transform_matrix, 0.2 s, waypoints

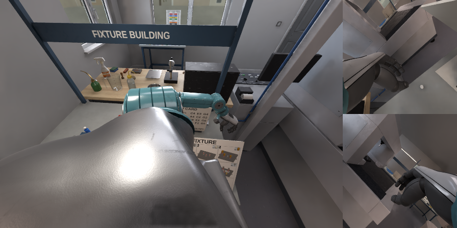R 499 -276 448, 56 0 -83, 83 0 56, 26, tips 15 26 125, 24 67 125, 6 67 126. L 422 435 171, -1 -1 -100, -96 27 0, 27, tips 15 -26 125, 24 -67 126, 6 -68 125. Base. Head 80 46. Camera 31 80 734, 12 69 -71, 99 -17 0
right matrix: 0.002 0.825 0.565 0.499 1.000 0.000 -0.003 -0.276 -0.003 0.565 -0.825 0.448; gripper: 0.026; thumb: 0.015 0.026 0.125; index: 0.024 0.067 0.125; middle: 0.006 0.067 0.126
left matrix: -0.266 -0.964 -0.006 0.422 -0.964 0.267 -0.009 0.435 0.010 0.004 -1.000 0.171; gripper: 0.027; thumb: 0.015 -0.026 0.125; index: 0.024 -0.067 0.126; middle: 0.006 -0.068 0.125
base: 0.000 0.000 0.000
head: 1.398 0.796

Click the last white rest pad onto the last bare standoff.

right matrix: 0.004 0.825 0.565 0.499 1.000 0.000 -0.006 -0.276 -0.005 0.565 -0.825 0.448; middle: 0.006 0.067 0.125
left matrix: -0.266 -0.964 -0.003 0.422 -0.964 0.266 -0.005 0.434 0.006 0.002 -1.000 0.120; index: 0.024 -0.068 0.126; middle: 0.006 -0.067 0.125
head: 1.395 0.797
